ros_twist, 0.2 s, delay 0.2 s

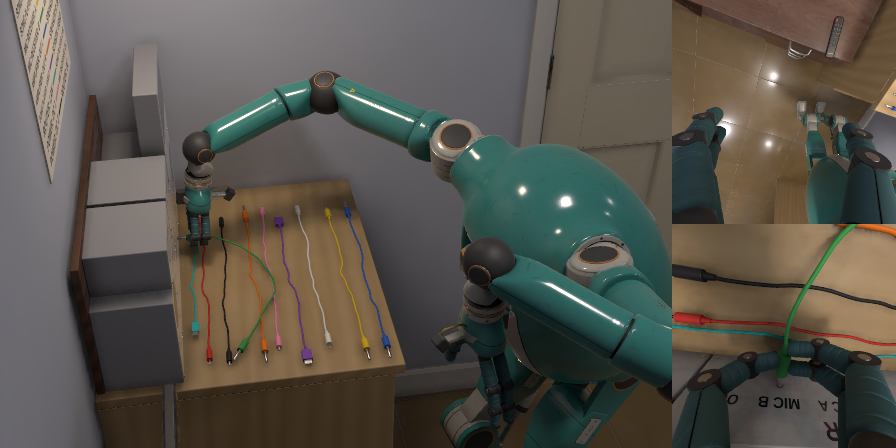R 566 -530 37, 13 -2 -99, 9 100 -1, 5, tips 0 -12 129, 12 11 129, -12 10 131. L 366 311 261, 0 0 -100, 0 -100 0, 126, tips 0 75 145, 12 -74 147, -12 -74 147. Base. Camera 980 1171 1305, -33 -74 -58, -91 42 -1

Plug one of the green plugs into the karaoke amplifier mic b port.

right_twist: {linear: {x: 0.022, y: -0.008, z: -0.001}, angular: {x: 0.00, y: 0.00, z: 0.00}}
right_gripper: {position: 0.000}
right_thumb: {thumb_x: 0.000, thumb_y: 0.020, thumb_z: -0.021}
right_index: {index_x: 0.000, index_y: -0.020, index_z: -0.014}
right_middle: {middle_x: 0.000, middle_y: -0.017, middle_z: -0.016}
left_twist: {linear: {x: 0.000, y: 0.000, z: 0.000}, angular: {x: 0.00, y: 0.00, z: 0.00}}
left_gripper: {position: 0.126}
left_thumb: {thumb_x: 0.000, thumb_y: 0.000, thumb_z: 0.000}
left_index: {index_x: 0.000, index_y: 0.000, index_z: 0.000}
left_middle: {middle_x: 0.000, middle_y: 0.000, middle_z: 0.000}
cmd_vel: {linear: {x: 0.000, y: 0.000}, angular: {z: 0.00}}
